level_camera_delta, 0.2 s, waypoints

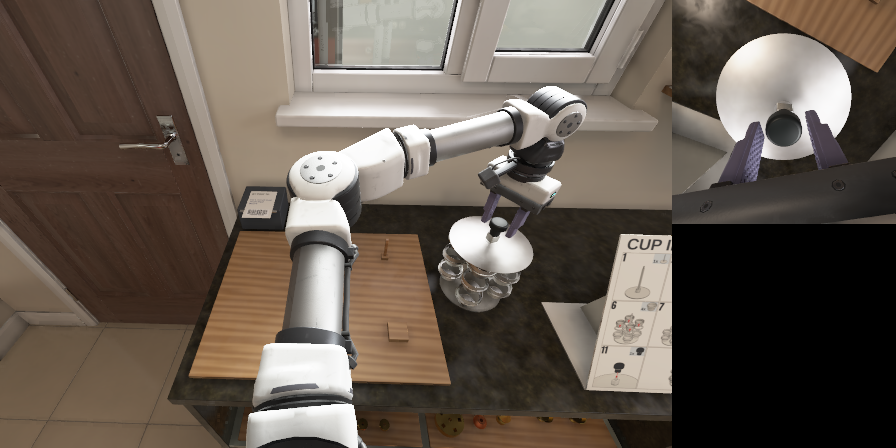R 322 430 463, 0 100 1, -60 -1 80, 43. Base. Head -15 43. Camera 640, 0 68 73, 100 0 0

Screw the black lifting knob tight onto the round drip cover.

R500500500500465499500 B500500500
